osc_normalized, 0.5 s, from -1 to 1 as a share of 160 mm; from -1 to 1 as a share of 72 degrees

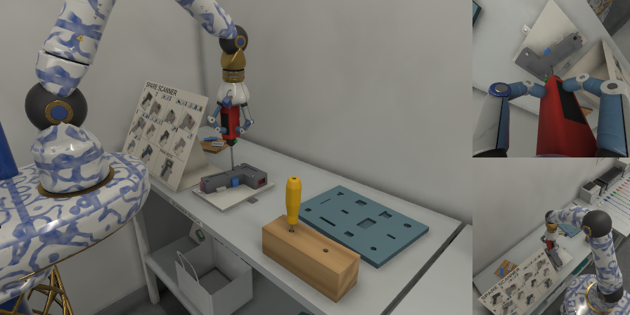R 483 -40 976, -1 7 -100, -18 98 7, 35, tips 0 -17 129, 27 12 131, -27 12 132. Base. Camera -73 -743 1303, 57 71 -42, 77 -64 -5

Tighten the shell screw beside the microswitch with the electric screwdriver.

[0.003, 0.000, 0.046, 0.000, 0.000, 0.000, 0.73, 0.000, 0.000, 0.000, -0.006, -0.001, -0.009, 0.000, 0.000, 0.000, 0.000, 0.000, 0.000]
